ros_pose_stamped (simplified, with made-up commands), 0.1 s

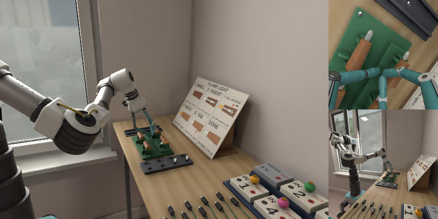R 628 -19 51, 42 1 -91, 91 1 42, 3, tips 0 -13 200, 6 2 199, -5 2 199. Base. Camera 347 -911 492, 34 88 -33, 94 -35 0
pose: {position: {x: 0.6277, y: -0.0192, z: 0.0513}, orientation: {x: 0.685, y: 0.696, z: 0.156, w: 0.151}}
gripper: {position: 0.0033}
thumb: {thumb_x: 0.0000, thumb_y: -0.0134, thumb_z: 0.1998}
index: {index_x: 0.0056, index_y: 0.0021, index_z: 0.1990}
middle: {middle_x: -0.0045, middle_y: 0.0017, middle_z: 0.1993}
base: {forward: 0.0000, left: 0.0000, turn_left: 0.000}

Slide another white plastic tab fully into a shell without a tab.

pose: {position: {x: 0.6296, y: -0.0199, z: 0.0512}, orientation: {x: 0.683, y: 0.697, z: 0.163, w: 0.143}}
gripper: {position: 0.0003}
thumb: {thumb_x: 0.0000, thumb_y: -0.0133, thumb_z: 0.1998}
index: {index_x: 0.0018, index_y: 0.0013, index_z: 0.1978}
middle: {middle_x: -0.0001, middle_y: 0.0010, middle_z: 0.1981}
base: {forward: 0.0000, left: 0.0001, turn_left: 0.000}
